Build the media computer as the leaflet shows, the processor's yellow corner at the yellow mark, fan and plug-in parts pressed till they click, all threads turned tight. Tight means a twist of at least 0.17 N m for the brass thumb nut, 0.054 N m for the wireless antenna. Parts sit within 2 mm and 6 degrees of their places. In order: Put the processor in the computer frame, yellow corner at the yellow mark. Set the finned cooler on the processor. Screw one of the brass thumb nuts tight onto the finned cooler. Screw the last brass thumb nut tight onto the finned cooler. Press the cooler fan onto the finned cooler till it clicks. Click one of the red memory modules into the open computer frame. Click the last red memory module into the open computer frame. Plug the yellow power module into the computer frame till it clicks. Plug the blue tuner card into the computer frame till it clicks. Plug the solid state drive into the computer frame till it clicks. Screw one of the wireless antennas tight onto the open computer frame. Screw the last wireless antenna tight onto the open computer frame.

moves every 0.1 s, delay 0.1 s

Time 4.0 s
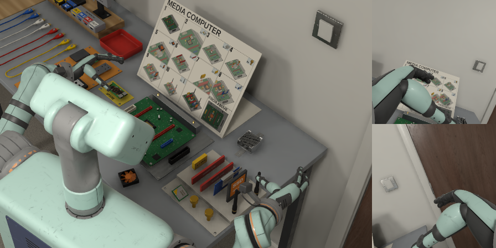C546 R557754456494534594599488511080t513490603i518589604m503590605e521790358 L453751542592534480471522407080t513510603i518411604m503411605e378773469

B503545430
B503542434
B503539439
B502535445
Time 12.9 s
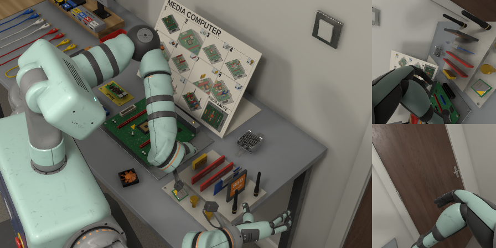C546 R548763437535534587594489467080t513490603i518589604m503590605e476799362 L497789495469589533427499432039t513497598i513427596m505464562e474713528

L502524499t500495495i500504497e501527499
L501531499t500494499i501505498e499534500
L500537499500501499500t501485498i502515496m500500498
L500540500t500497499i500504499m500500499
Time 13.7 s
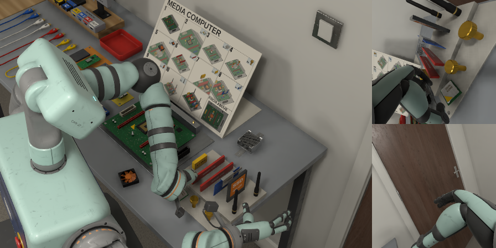C546 R548763437535534587594489467080t513490603i518589604m503590605e476799362 L498817495469589533426500433027t513488591i513433591m505464562e474738525

hold
hold
hold
L499506499499500500500
L499514499
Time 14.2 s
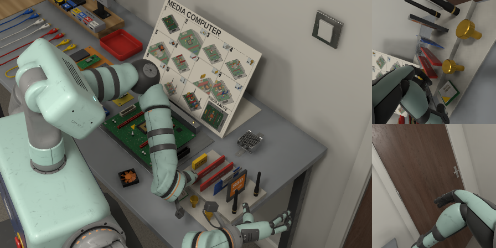C546 R548763437535534587594489467080t513490603i518589604m503590605e476799362 L498817495470589533426500433028t513489591i513433591m505464562e474739525

L499516500e495517499
L499514500t500498500i500503500
L499508500t500495500i500505500
L499501500500501500500i501505500
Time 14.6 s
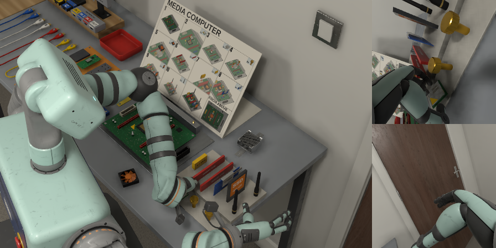C546 R548763437535534587594489467080t513490603i518589604m503590605e476799362 L498824495469590532426499433027t513488591i513434591m505464562e472745525

Lt501496500i501505500
Li501505500
Li500505500
L499499500500499500500t500501500i500501500
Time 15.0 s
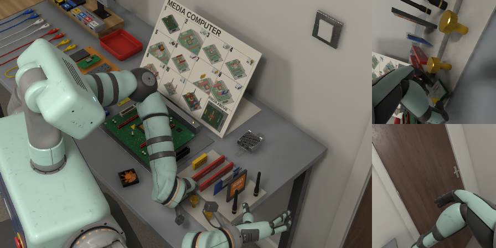C546 R548763437535534587594489467080t513490603i518589604m503590605e476799362 L498824495470590533425499434020t514484591i514439591m505464562e472745525

Lt499498499i500503499m500500498
Lt500498499m500500497
Lt500496499i501505499
Lm500500497
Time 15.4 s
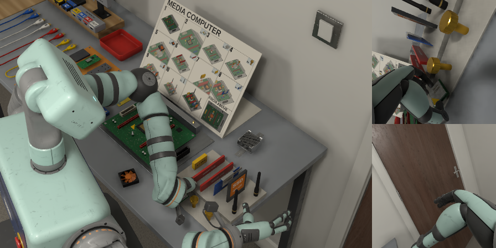C546 R548763437535534587594489467080t513490603i518589604m503590605e476799362 L498824495469589532426499433020t514484591i514439591m505463560e472745525

L499498500
L498492502m500500497
L497485505499500499500
L492483517497500497500
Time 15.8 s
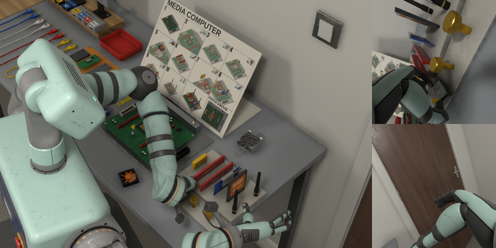C546 R549763437535534587594489467080t513490603i518589604m503590605e476799362 L498822495470590532426499433020t514484591i514439592m505463557e472744525

L485485531495500496500m500500498
L480489543494500495500
L478492549493500494500
L478494550493499493500
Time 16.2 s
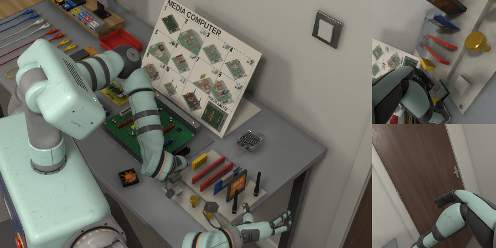C546 R549763437535534587594489467080t513490603i518589604m503590605e476799362 L493817507475593526425499433020t514484591i514439592m505463555e461738539

L478495550493499493500
L478496549493500493500
L478496549494500493500e444476517
L478496549494499493500e447474511
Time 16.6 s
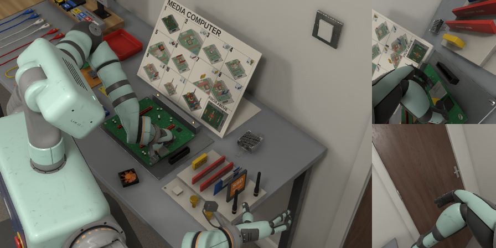C546 R548763437535534587594489467080t513490603i518589604m503590605e476799362 L483816532486598514426499433020t514484591i514439592m505463555e434730554

L479497548493499493500
L480500546493500493500
L480503543494500493500
L485507531495500495500
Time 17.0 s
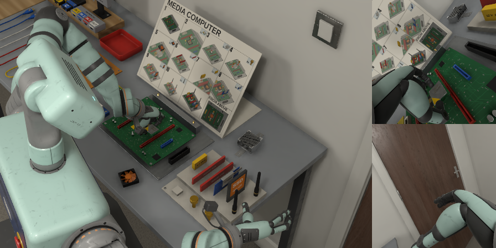C546 R548763437535534587594489467080t513490603i518589604m503590605e476799362 L475816553496600504426500433020t514484591i514439592m505463555e412720558

L492510517497500497500
L497506507
hold
hold
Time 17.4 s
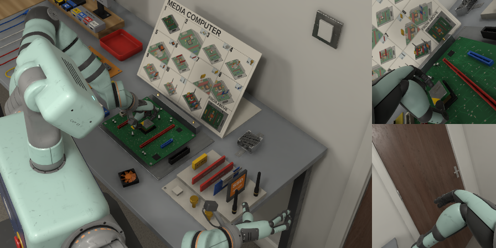C546 R548763437535535587594489467080t513490603i518589604m503590605e476799362 L472820561500600500426500433020t514484591i514439592m505463555e406720557

hold
hold
hold
L501498498
hold
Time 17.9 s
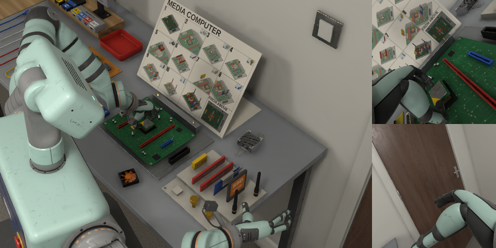C546 R548763437535534587594489467080t513490603i518589604m503590605e476799362 L472819561500600500426500433020t514484591i514439592m505463555e406720557

L501498498
hold
hold
hold
L497500500501501499500
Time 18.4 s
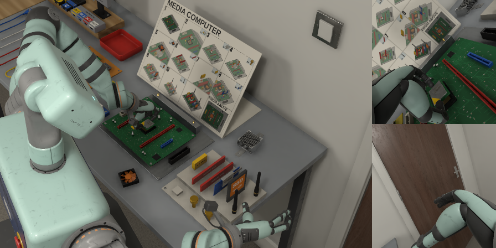C546 R548763437535534587594489467080t513490603i518589604m503590605e476799362 L472819560500600500426500433020t514484591i514439592m505463555e407720557

L495503501502502499500
L496505500501502499500
L498505499
L499503499
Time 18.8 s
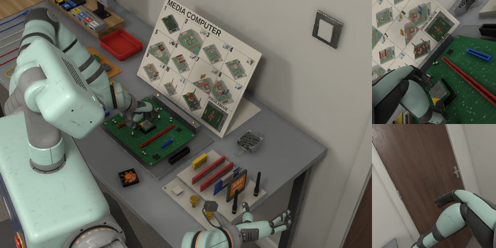C546 R548763437535534587594489467080t513490603i518589604m503590605e476799362 L471821561501600502425502434020t514484591i514439592m505463555e406722557

hold
hold
Lt500498499i501504498m500499500
Lt500499500i500501500m500499500
L500498499t500501500i500499500m500501500
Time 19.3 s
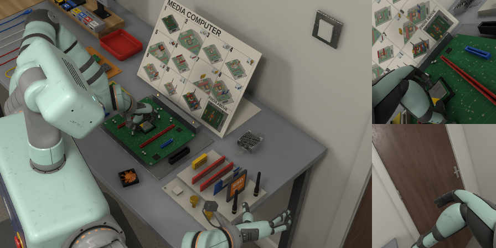C546 R548763437535534587594489467080t513490603i518589604m503590605e476799362 L471822561501600501424502435020t514484591i514439592m505463555e406722557

Lt500502500i500499500m500501500
Lt500503500i500498500
Li500497500
hold
